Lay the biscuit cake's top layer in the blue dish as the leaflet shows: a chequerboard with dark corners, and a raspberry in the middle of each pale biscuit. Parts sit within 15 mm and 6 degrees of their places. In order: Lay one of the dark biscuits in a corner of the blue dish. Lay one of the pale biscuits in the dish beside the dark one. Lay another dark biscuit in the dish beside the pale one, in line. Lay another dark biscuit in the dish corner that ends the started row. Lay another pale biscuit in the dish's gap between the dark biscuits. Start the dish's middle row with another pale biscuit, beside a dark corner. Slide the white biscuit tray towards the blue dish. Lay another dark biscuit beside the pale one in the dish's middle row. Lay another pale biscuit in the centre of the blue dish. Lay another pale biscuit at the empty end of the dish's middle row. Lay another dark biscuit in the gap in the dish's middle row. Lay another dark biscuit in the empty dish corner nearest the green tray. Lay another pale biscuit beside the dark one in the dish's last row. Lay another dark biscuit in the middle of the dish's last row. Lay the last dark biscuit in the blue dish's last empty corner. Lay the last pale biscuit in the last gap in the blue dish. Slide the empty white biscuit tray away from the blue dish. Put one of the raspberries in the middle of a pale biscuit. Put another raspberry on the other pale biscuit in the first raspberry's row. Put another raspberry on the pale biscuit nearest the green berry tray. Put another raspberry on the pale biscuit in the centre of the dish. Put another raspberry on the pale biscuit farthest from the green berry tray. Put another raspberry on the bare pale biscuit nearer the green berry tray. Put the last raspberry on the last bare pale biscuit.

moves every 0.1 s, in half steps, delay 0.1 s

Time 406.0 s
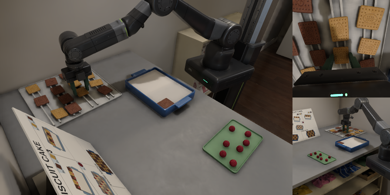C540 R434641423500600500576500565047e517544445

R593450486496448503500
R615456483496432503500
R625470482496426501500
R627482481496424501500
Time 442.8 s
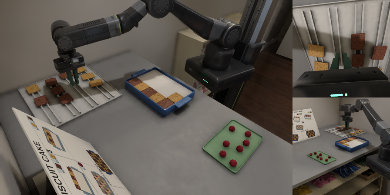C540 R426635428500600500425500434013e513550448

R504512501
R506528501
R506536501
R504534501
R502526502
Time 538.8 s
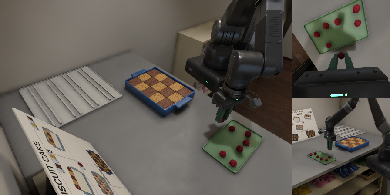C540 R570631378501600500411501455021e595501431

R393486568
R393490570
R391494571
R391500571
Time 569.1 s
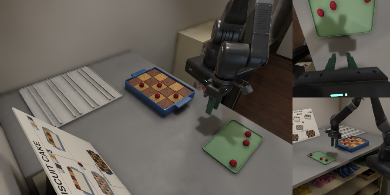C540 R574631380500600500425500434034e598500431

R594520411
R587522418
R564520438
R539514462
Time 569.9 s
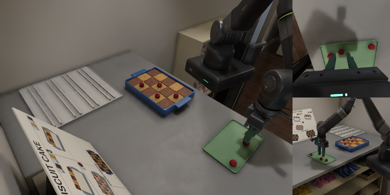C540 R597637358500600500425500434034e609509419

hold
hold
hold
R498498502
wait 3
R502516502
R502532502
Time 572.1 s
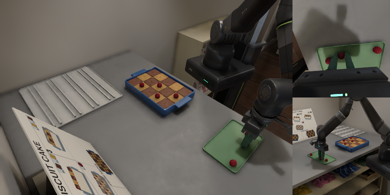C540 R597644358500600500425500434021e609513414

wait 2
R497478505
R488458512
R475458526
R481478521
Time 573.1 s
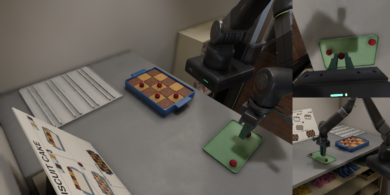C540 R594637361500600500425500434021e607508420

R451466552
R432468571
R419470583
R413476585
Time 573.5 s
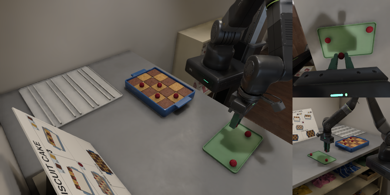C540 R582630373500600500425500434021e600500431

R414482587
R414484589
R412486590
R412490588
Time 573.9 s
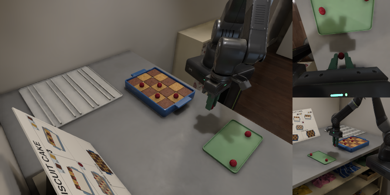C540 R566627389501600500425500434021e593496440

R412492588
R412494590
R412496590
R412498590
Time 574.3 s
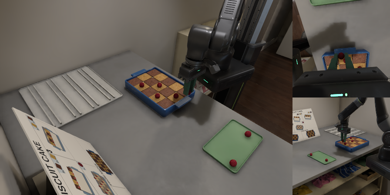C540 R544625410501600500425501434021e583493451

R412502588
R412504588
R410508588
R412512588
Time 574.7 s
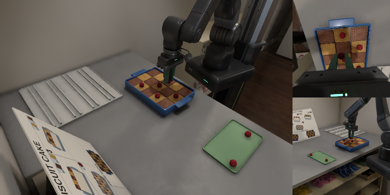C540 R526626429501600500425500434021e572494457

R415520585
R423524578
R440524559
R463520538
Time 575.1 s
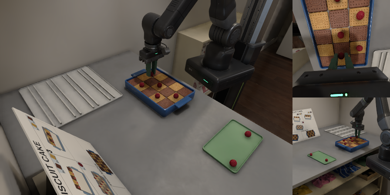C540 R508630446501600500425501434021e560497461

R484518516
R497518505500502502500
R500514500
R500508500
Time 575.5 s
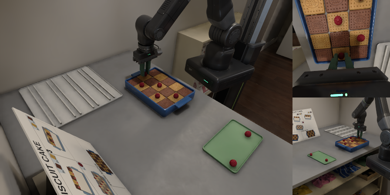C540 R505634449500600500425500434021e556500460

hold
R502500502
hold
hold
hold
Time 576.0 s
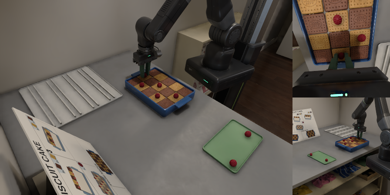C540 R505635449500600500425500434021e556500460

hold
R504498499
hold
hold
hold
R502498500500500500509
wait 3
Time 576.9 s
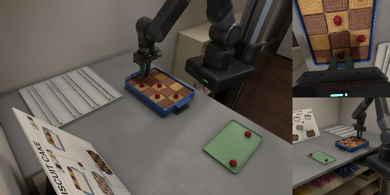C540 R505635449500600500425500434021e556500460

hold
hold
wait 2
R502480500
R509462495500500500504
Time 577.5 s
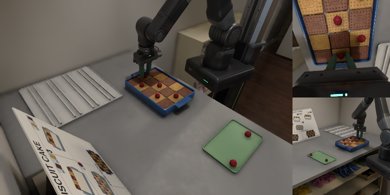C540 R505634449500600500425500434030e557499460

R542460470
R576470440
R594482422
R599490419
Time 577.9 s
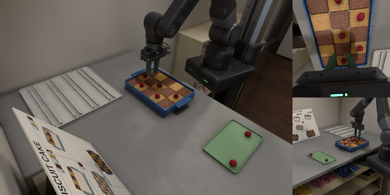C540 R518627438500600500425500434034e569494459

R601496418
R601500418
R599502419
R599504419
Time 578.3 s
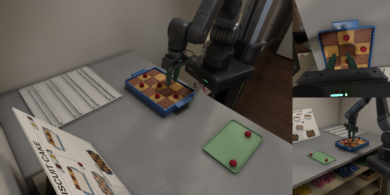C540 R540627420500600501425500434034e581492453

R599504419
R599506419
R599508417
R599510417
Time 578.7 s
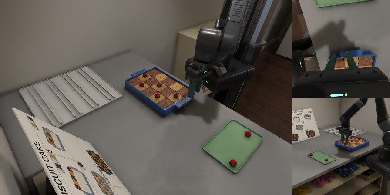C540 R561628402499600500425500434034e591493446

R599512419
R599512419
R599514419
R597518419
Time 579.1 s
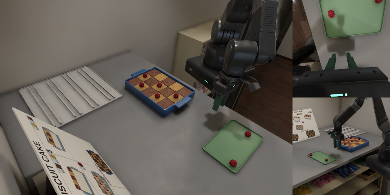C540 R582631385499600500425500434034e601497436

R594522422
R586524427
R567522446
R541516466
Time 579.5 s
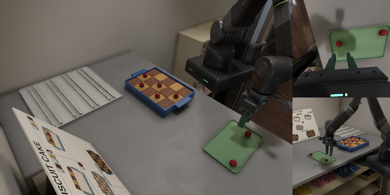C540 R600636370500600500425500434034e611504426

R518508485
hold
R500500500
hold
hold
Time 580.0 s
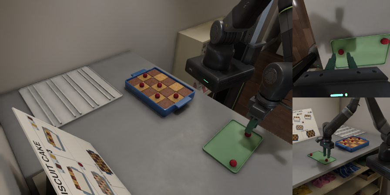C540 R603637368500600500425500434034e612505424

hold
R498498502
R497498505
hold
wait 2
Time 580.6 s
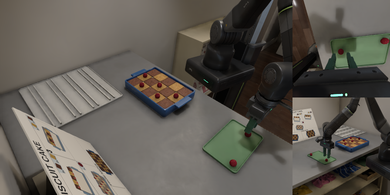C540 R602637368500600500425500434034e612505425

R502516500
R504532499
R502534500
R500524502500498500490
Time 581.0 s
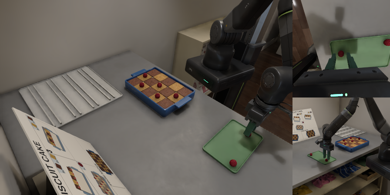C540 R603642368500600500425500434034e612508421

R500514502
R500506502
hold
hold
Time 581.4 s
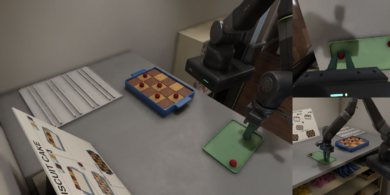C540 R603644368500600500425500434024e613509419

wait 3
R498500502500500500497
hold
R500498502
R500498502
hold
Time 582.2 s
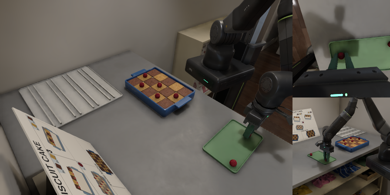C540 R603644368500600500425500434021e613509419

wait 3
R499478504
R490458512
R463446540
R437448568
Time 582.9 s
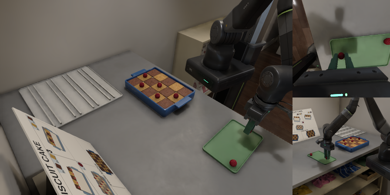C540 R601638370500600500425500434021e612506423

R418458587
R411470594
R409480596
R409486596
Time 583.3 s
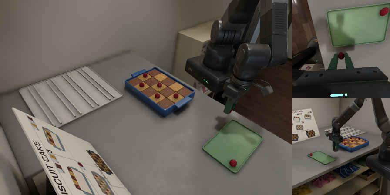C540 R584630388501600500425500434021e603497437

R409492596
R407496599
R407500599
R407504599
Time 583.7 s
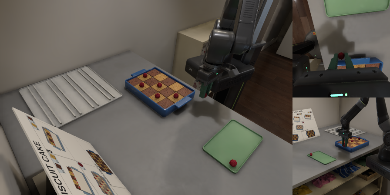C540 R562629411501600500425501434021e591492450

R409508594
R416512589
R437514568
R460514542
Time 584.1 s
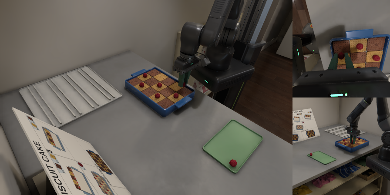C540 R545631429501600500425500434021e581492455

R481516519
R493516507
R500514502
R500508500
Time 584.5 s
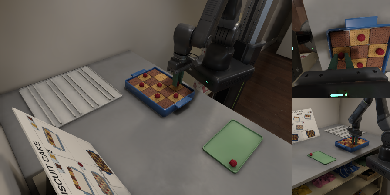C540 R542634431500600500425500434021e578493453

R500504500
hold
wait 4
R502498500
hold
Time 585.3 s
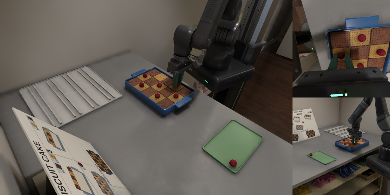C540 R542635431500600500425500434021e578494452

hold
hold
R500500502500500500509
hold
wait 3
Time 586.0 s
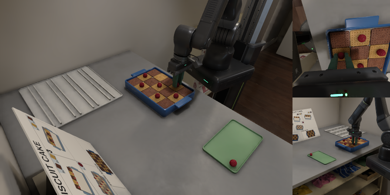C540 R542635431500600500425500434030e578494452

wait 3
R502480500
R504462489500502500504
R519464451500504500500
R535478410500508500500
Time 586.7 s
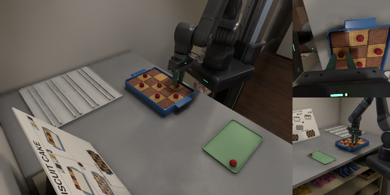C540 R543630429500600500424500434030e582492455

R546490386500510500500
R547496380500510500500
R547500380498510500500
R545504380498512498500
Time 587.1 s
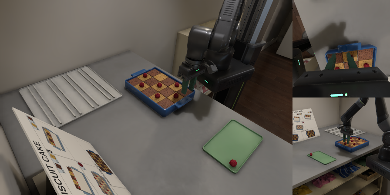C540 R552628405500600501420500440034e587495444

R545506380498512498500
R545508378500510500500
R547510380500510500500
R547512380498510498500
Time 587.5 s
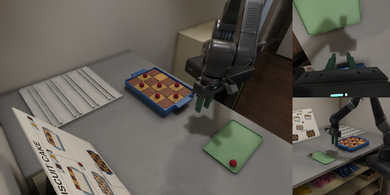C540 R562630378499600501415500447034e592502430

R545512382498510498500
R544516384498508500500
R544520386498508500500
R541522393498508500500
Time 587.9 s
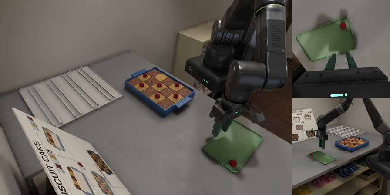C540 R572633353499600501412500453034e597513415

R531518421
R519514453
R507506481
hold
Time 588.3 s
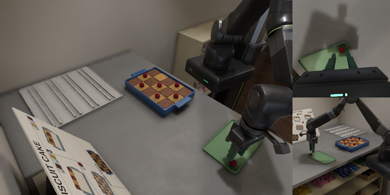C540 R578637337499600500411500455034e599521407

R500498502
R500498502
R500500502
R500516500500500498500
R498530500
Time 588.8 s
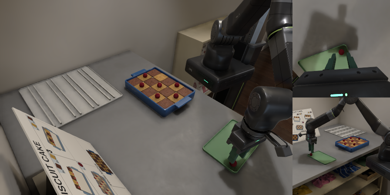C540 R578637337499600500411499455034e599521407

R498530500
R500522502500500500489
R501512504
R500504502
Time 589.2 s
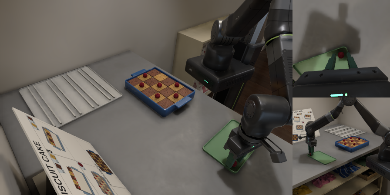C540 R578644337500600500411500455034e598524404

hold
hold
hold
hold
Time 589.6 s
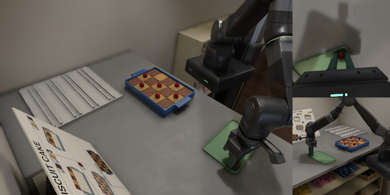C540 R578644337500600500411500455023e598524404

hold
hold
hold
R501498504
hold
hold
hold
R500498502500500500497
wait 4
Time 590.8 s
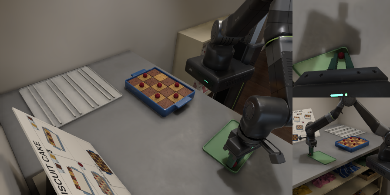C540 R578644337500600500411500455021e598524404

hold
R499478506
R494460515
R479448548
R464450584
R453456606
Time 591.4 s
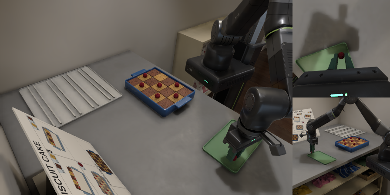C540 R574636344500600500411500455021e596515413

R450466612
R450474614
R448478617
R449482619
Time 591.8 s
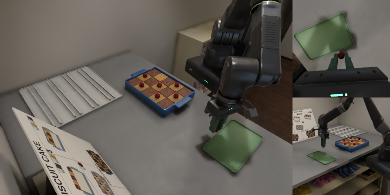C540 R564629367501600500411500455021e591503428

R448486617
R446488617
R446490617
R447494619
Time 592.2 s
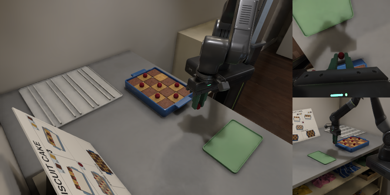C540 R554627389501600500411500455021e587497439

R447496619
R446498617
R446502617
R446506617
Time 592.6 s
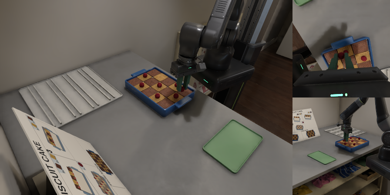C540 R541626417501600500411500455021e581492454

R446510617
R448516613
R453520604
R465522578
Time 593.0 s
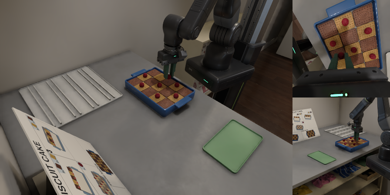C540 R531628439501600499411500455021e576492460

R477520548
R489518522
R497518507
R500514502
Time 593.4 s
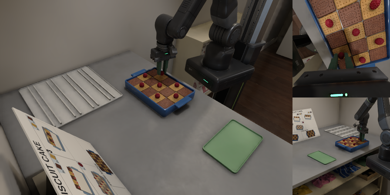C540 R525633451501600500411501455021e568494462

R500508500
hold
hold
hold
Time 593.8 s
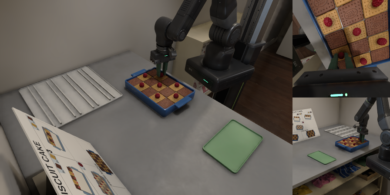C540 R525635451500600500411500455021e567494461

hold
hold
R502500500
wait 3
R502500500500502500509
hold
hold
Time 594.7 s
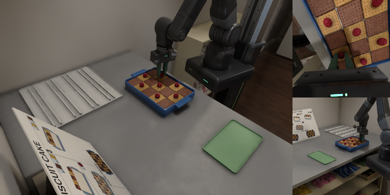C540 R525635450500600500410501456021e567494461

hold
hold
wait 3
R500486502
R500468502
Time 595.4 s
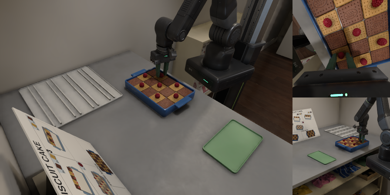C540 R525635450501600500410501456030e568494461

R502448502
R502434500500498500540
R503424493500498500540
R506418487500500500540
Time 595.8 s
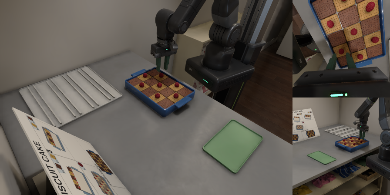C540 R525623450500600500411500455030e578489469

R509420478500500500540
R508426475500500500540
R509444476500500500531
R507464481
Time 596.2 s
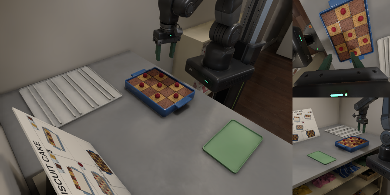C540 R527606446500600500411500455070e590486476

R503484490
hold
hold
hold
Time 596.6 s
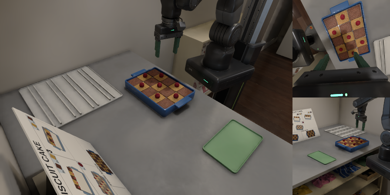C540 R527603444500600500411500455080e591486476

R502498500
hold
hold
hold
hold
